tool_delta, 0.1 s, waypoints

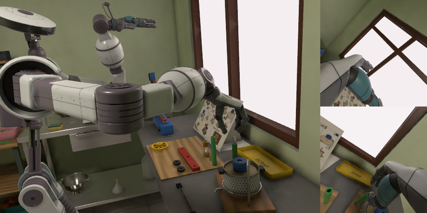R 256 394 1003, 4 100 -3, 99 -3 12, 36, tips 21 30 153, 33 86 155, 9 86 154. L -54 -89 1429, 92 17 -36, -36 -3 -93, 119, tips 21 14 152, 30 -130 154, 6 -130 154. Base. Camera 631, -3 26 97, 99 11 0

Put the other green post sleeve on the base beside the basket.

R509497493501500502499t500500500i500500500m500500500 L500500500i500500500m500500500 B499500500
